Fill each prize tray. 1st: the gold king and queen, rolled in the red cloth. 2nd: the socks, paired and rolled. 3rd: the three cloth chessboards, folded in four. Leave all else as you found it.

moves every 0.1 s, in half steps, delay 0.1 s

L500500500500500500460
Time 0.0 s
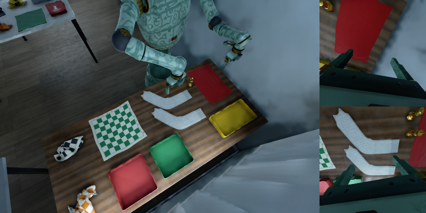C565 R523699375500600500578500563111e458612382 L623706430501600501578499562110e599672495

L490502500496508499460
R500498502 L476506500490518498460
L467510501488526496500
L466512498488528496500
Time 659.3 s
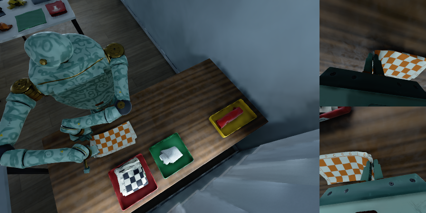C565 R399734277495599509413500450009e333656267 L385735301505599491587500550005e449676332

R511466508499500504500 L511468508
R515460509497500504500 L515460509497500504500
R515462509497500504500 L512460510499500504500
R515462509 L512462510499500504500
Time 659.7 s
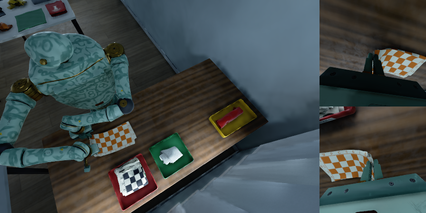C565 R401726278493599508413497450009e336651268 L387728303503599489586503550005e454671332

R515464509499500504500 L514466511
R516466511499500504500 L516468511500500502500e526486504
R520468512499500504500 L520468514497500504500
R520470512499500504500 L520470514
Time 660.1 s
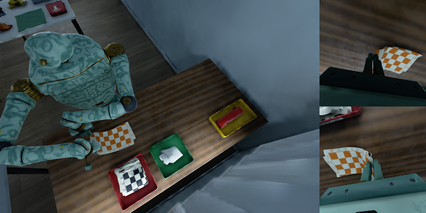C565 R404720280490599507413495450009e339648268 L390721305501599489586505550005e458667332

R518472511499498504500 L518472513499500504500
R509482506 L511482508
L503494505
R500500500
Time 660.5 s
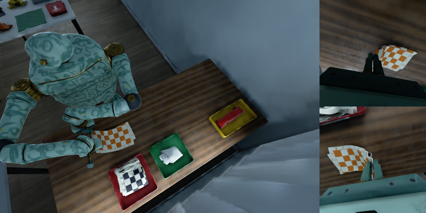C565 R407715282488599507414493450009e343644269 L394717306499599488586507550005e464664333

hold
hold
hold
hold
R513502506498500502500 L511502508500500502500
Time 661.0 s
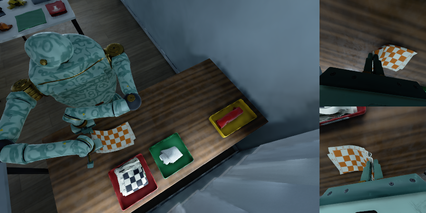C565 R407716282488599507414493450009e344644269 L394717306499599488586507550005e464664333

R526504515 L526506515499500504500
R532506517497500504500 L533508520
R532506517497500504500 L531508519501500504500
R530506517495500503500 L530506517501500504500e539520523
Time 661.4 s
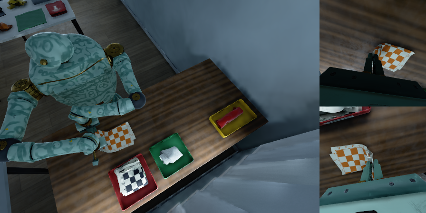C565 R413717284486599506414491450009e349645270 L399718309497599487586509550005e469666336

R530506517 L532506517499500504500
R530508517498500502500 L531508519499500504500
R530508517498500502500 L530508517499500504500
R530508517497500504500 L530508517501500504500
